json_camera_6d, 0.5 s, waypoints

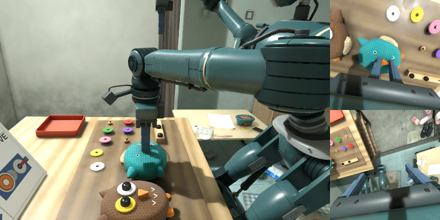R -18 -332 907, -5 93 37, -2 -37 93, 110. L -51 87 560, -4 93 38, -12 -38 92, 21. Base. Camera 364, 5 -93 -37
{"right": {"position": [-0.018, -0.332, 0.907], "rotation": [-0.999, -0.035, -0.040, -0.024, -0.373, 0.927], "gripper": 0.110}, "left": {"position": [-0.051, 0.087, 0.560], "rotation": [-0.992, 0.012, -0.129, -0.124, -0.378, 0.918], "gripper": 0.021}, "base": [0.000, 0.000, 0.000]}

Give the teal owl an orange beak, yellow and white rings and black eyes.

{"right": {"position": [-0.018, -0.332, 0.907], "rotation": [-0.999, -0.035, -0.040, -0.024, -0.373, 0.927], "gripper": 0.110}, "left": {"position": [-0.053, 0.071, 0.554], "rotation": [-0.993, 0.009, -0.121, -0.116, -0.378, 0.919], "gripper": 0.047}, "base": [0.000, 0.000, 0.000]}
